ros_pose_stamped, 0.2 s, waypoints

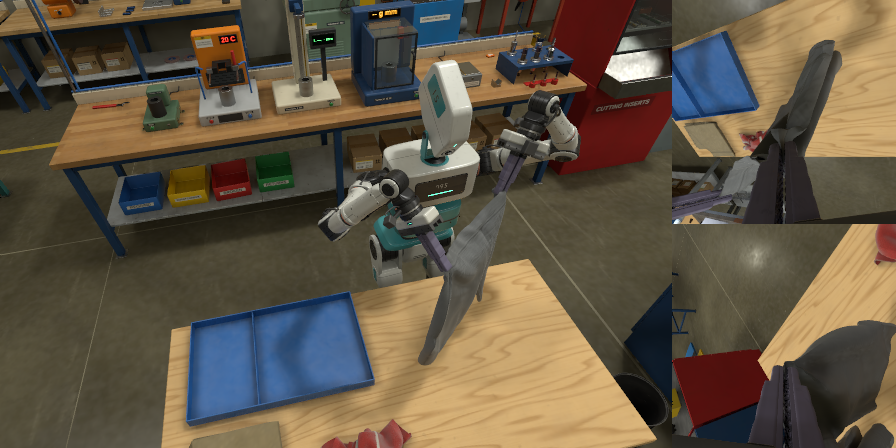R 565 -208 526, 58 37 -72, -64 -35 -69, 3. L 401 41 587, 27 -44 -86, 24 89 -38, 4. Base. Camera 1170 -635 1386, -69 16 -70, 27 96 -4
right_pose: {position: {x: 0.5653, y: -0.2081, z: 0.5255}, orientation: {x: -0.803, y: 0.467, z: -0.171, w: 0.329}}
right_gripper: {position: 0.0032}
left_pose: {position: {x: 0.4008, y: 0.0407, z: 0.5865}, orientation: {x: 0.090, y: 0.959, z: -0.213, w: 0.163}}
left_gripper: {position: 0.0040}
base: {forward: 0.0000, left: 0.0000, turn_left: 0.000}

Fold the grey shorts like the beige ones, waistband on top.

right_pose: {position: {x: 0.5721, y: -0.2079, z: 0.5389}, orientation: {x: -0.825, y: 0.427, z: -0.205, w: 0.308}}
right_gripper: {position: 0.0006}
left_pose: {position: {x: 0.3910, y: 0.0338, z: 0.5778}, orientation: {x: 0.082, y: 0.961, z: -0.218, w: 0.152}}
left_gripper: {position: 0.0032}
base: {forward: -0.0001, left: 0.0000, turn_left: 0.000}
